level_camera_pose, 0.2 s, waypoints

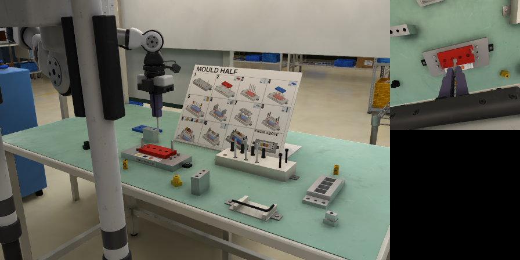R -127 299 1135, 1 100 0, 81 0 -58, 5. Base. Camera 452, -1 30 95, 100 2 0
R468575534501600500581500442005 B500500500

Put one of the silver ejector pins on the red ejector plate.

R460581536500600500581500442000
